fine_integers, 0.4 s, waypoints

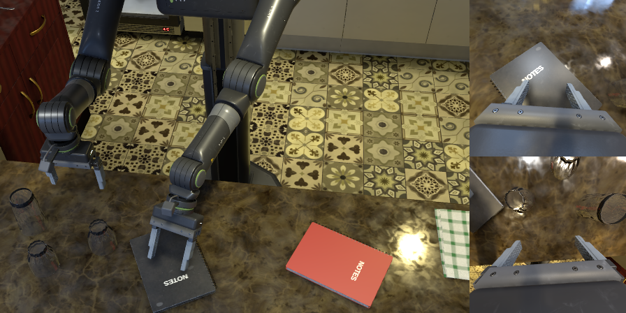R 641 -236 129, 0 0 -100, 0 -100 0, 110. L 769 6 32, 60 -16 -78, -26 -97 0, 76. Camera 1482 296 1175, -67 -12 -73, -15 99 -2
64135,-23575,12931,-31413,-10,38,11000,76894,623,3232,28590,-3768,10060,7600

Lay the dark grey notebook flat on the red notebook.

63919,-23490,13080,-31422,-10,18,11000,76580,699,1858,28560,-3757,10153,7600
